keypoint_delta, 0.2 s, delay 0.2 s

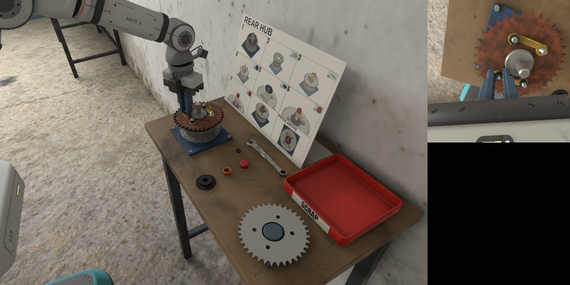R -105 508 760, -1 100 0, 82 1 -58, 12. Base. Camera 605, -3 65 76, 100 4 0

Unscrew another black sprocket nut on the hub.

R495499501502501471501500529 B500500500
